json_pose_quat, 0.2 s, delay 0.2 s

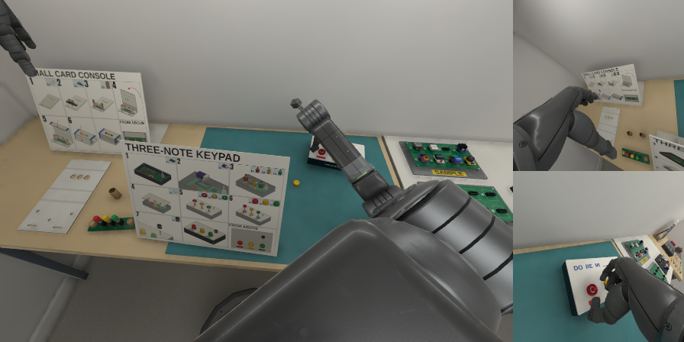R 363 -556 69, 1 -1 -100, -10 -100 1, 22, tips 16 21 106, 17 72 108, 6 44 74, -10 41 65, -22 40 58. L 602 59 467, 0 0 -100, -100 0 0, 96, tips 15 12 123, 21 -106 124, 4 -106 125, -13 -107 122, -28 -104 102. Base. Head -35 52. Camera 56 -45 642, 49 -35 -80, -57 -82 0
{"right": {"position": [0.363, -0.556, 0.069], "rotation": [0.006, 0.999, -0.048, 0.003], "gripper": 0.022, "thumb": [0.016, 0.021, 0.106], "index": [0.017, 0.072, 0.108], "middle": [0.006, 0.044, 0.074], "ring": [-0.010, 0.041, 0.065], "little": [-0.022, 0.040, 0.058]}, "left": {"position": [0.602, 0.059, 0.467], "rotation": [0.002, -0.707, 0.707, 0.000], "gripper": 0.096, "thumb": [0.015, 0.012, 0.123], "index": [0.021, -0.106, 0.124], "middle": [0.004, -0.106, 0.125], "ring": [-0.013, -0.107, 0.122], "little": [-0.028, -0.104, 0.102]}, "base": [0.000, 0.000, 0.000], "head": [-0.612, 0.912]}

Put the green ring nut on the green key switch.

{"right": {"position": [0.369, -0.536, 0.071], "rotation": [0.005, 0.995, 0.103, 0.002], "thumb": [0.016, 0.022, 0.106], "index": [0.016, 0.072, 0.108], "ring": [-0.010, 0.040, 0.066], "little": [-0.021, 0.040, 0.059]}}
